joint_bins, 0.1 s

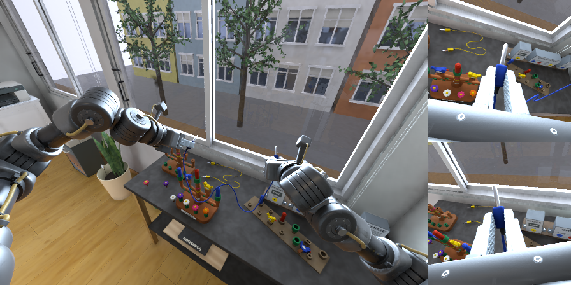R joints 51 18 -57 126 13 -98 -138, 591 -75 484, 89 12 -43, 14 -99 0, 15. L joints 78 52 -55 122 -72 -20 -49, 589 221 502, 65 -43 -62, -41 -89 19, 14. Torso joints 890. Base. Camera 137 21 844, 80 19 -57, 24 -97 0

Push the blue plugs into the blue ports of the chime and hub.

128 128 128 129 128 128 128 0 129 127 128 129 127 128 129 0 128 131 128 130
